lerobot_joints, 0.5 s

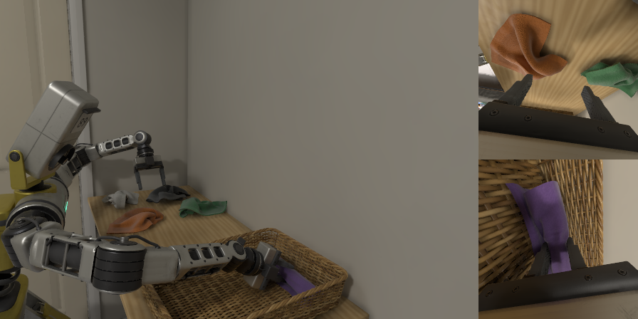R joints 104 57 -120 84 -134 20 -30, 668 -355 37, 88 9 -46, 46 5 89, 30. L joints 118 73 -98 99 123 -89 -53, 417 296 134, 10 -46 -88, 99 13 4, 90. Torso joints 278. Base. Camera 181 -1028 532, 43 88 -21, 90 -43 4
{"right_j1.pos": 103.8, "right_j2.pos": 57.4, "right_j3.pos": -119.5, "right_j4.pos": 83.9, "right_j5.pos": -133.6, "right_j6.pos": 19.6, "right_j7.pos": -30.1, "right_grip.pos": 27, "left_j1.pos": 117.8, "left_j2.pos": 72.9, "left_j3.pos": -97.6, "left_j4.pos": 99.5, "left_j5.pos": 122.5, "left_j6.pos": -88.6, "left_j7.pos": -52.6, "left_grip.pos": 81, "t1.pos": 277.9, "forward.pos": 0.0, "left.pos": 0.0, "turn_left.pos": 0.0}

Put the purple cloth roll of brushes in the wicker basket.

{"right_j1.pos": 103.4, "right_j2.pos": 57.5, "right_j3.pos": -119.1, "right_j4.pos": 83.9, "right_j5.pos": -134.2, "right_j6.pos": 19.7, "right_j7.pos": -29.8, "right_grip.pos": 10, "left_j1.pos": 117.8, "left_j2.pos": 72.9, "left_j3.pos": -97.6, "left_j4.pos": 99.5, "left_j5.pos": 122.5, "left_j6.pos": -88.6, "left_j7.pos": -52.6, "left_grip.pos": 81, "t1.pos": 277.8, "forward.pos": 0.0, "left.pos": 0.0, "turn_left.pos": 0.0}
